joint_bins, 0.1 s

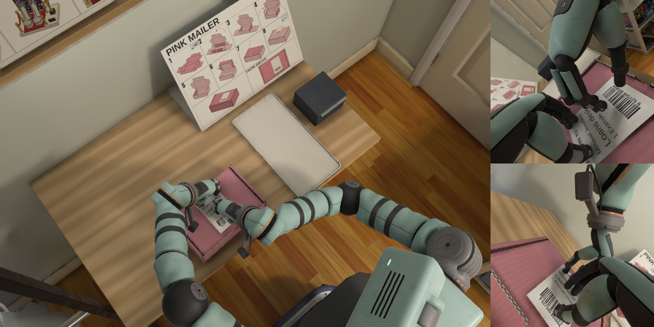R joints 67 9 -44 99 54 -121 96, 521 80 964, 18 3 -98, 96 20 18, 24, tips 13 20 105, 18 57 105, 3 57 105. L joints 117 40 -128 68 -16 53 83, 592 82 945, 0 0 -100, -9 100 0, 35, tips 13 -16 105, 17 -63 105, 3 -63 105. Torso joints 219. Base. Camera 217 257 2222, 28 -23 -93, -64 -77 0

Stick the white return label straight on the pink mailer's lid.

135 131 125 118 141 133 127 78 128 128 128 128 128 128 128 128 128 129 128 128 128 128 128 128 114 128 128 128 128 128 128 129 127 128 127 128 128 128
